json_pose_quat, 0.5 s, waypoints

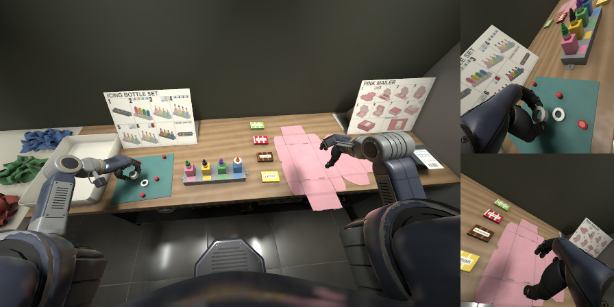R 409 -401 217, 0 0 -100, 97 -26 0, 68, tips 15 5 125, 24 88 125, 6 89 125, -10 41 66, -21 39 60. L 456 407 92, -1 0 -100, -81 59 1, 26, tips 15 -25 124, 24 -67 125, 6 -67 125, -10 -41 59, -21 -40 53. Base. Camera 104 -5 711, 57 -4 -82, -7 -100 0
{"right": {"position": [0.409, -0.401, 0.217], "rotation": [0.001, 0.793, 0.609, 0.000], "gripper": 0.068, "thumb": [0.015, 0.005, 0.125], "index": [0.024, 0.088, 0.125], "middle": [0.006, 0.089, 0.125], "ring": [-0.010, 0.041, 0.066], "little": [-0.021, 0.039, 0.060]}, "left": {"position": [0.456, 0.407, 0.092], "rotation": [0.003, 0.454, -0.891, -0.001], "gripper": 0.026, "thumb": [0.015, -0.025, 0.124], "index": [0.024, -0.067, 0.125], "middle": [0.006, -0.067, 0.125], "ring": [-0.010, -0.041, 0.059], "little": [-0.021, -0.040, 0.053]}, "base": [0.000, 0.000, 0.000]}

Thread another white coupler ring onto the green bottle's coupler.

{"right": {"position": [0.410, -0.401, 0.217], "thumb": [0.015, 0.006, 0.124], "index": [0.024, 0.089, 0.125]}, "left": {"position": [0.461, 0.298, 0.143], "rotation": [0.006, 0.591, -0.807, 0.002], "gripper": 0.012, "thumb": [0.017, -0.047, 0.118], "index": [0.022, -0.056, 0.122], "middle": [0.006, -0.056, 0.121], "ring": [-0.010, -0.042, 0.057], "little": [-0.022, -0.042, 0.051]}}
